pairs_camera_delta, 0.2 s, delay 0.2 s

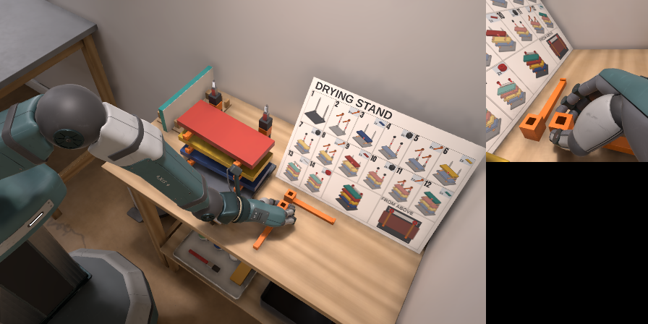R 103 117 974, 42 -7 90, 82 45 -34, 19, tips 15 31 124, 24 65 125, 6 65 124. Base. Camera 874, 1 -61 -79

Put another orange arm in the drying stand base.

position x=+10 y=-33 z=-39 rotation rx=-0.1 ry=+0.1 rz=+0.1 grip=-15 thumb thumb_x=+3 thumb_y=+27 thumb_z=-11 index index_x=-2 index_y=-16 index_z=-6 middle middle_x=-1 middle_y=-13 middle_z=-6 | base forward=+0 left=+0 turn_left=+0.0
